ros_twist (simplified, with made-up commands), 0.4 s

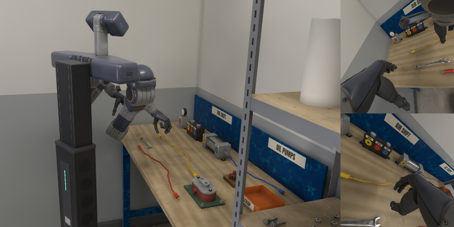R 461 39 102, 0 0 -100, 76 -65 0, 32, tips 15 23 124, 24 70 125, 6 71 125, -10 40 66, -21 39 60. L 358 280 182, 0 0 -100, -100 0 0, 96, tips 15 12 123, 21 -106 124, 4 -106 125, -13 -107 122, -28 -104 102. Base. Camera -841 -1277 745, 69 67 -28, 70 -71 3

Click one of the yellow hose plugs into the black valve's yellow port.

right_twist: {linear: {x: -0.001, y: 0.000, z: 0.000}, angular: {x: 0.00, y: 0.01, z: 0.00}}
right_gripper: {position: 0.033}
right_thumb: {thumb_x: 0.000, thumb_y: 0.000, thumb_z: 0.000}
right_index: {index_x: 0.000, index_y: 0.000, index_z: 0.000}
right_middle: {middle_x: 0.000, middle_y: 0.000, middle_z: 0.000}
right_ring: {ring_x: 0.000, ring_y: 0.000, ring_z: 0.000}
right_little: {little_x: 0.000, little_y: 0.000, little_z: 0.000}
left_twist: {linear: {x: 0.000, y: 0.001, z: 0.000}, angular: {x: 0.00, y: 0.00, z: 0.00}}
left_gripper: {position: 0.096}
left_thumb: {thumb_x: 0.000, thumb_y: 0.000, thumb_z: 0.000}
left_index: {index_x: 0.000, index_y: 0.000, index_z: 0.000}
left_middle: {middle_x: 0.000, middle_y: 0.000, middle_z: 0.000}
left_ring: {ring_x: 0.000, ring_y: 0.000, ring_z: 0.000}
left_little: {little_x: 0.000, little_y: 0.000, little_z: 0.000}
cmd_vel: {linear: {x: 0.213, y: 0.008}, angular: {z: 0.338}}
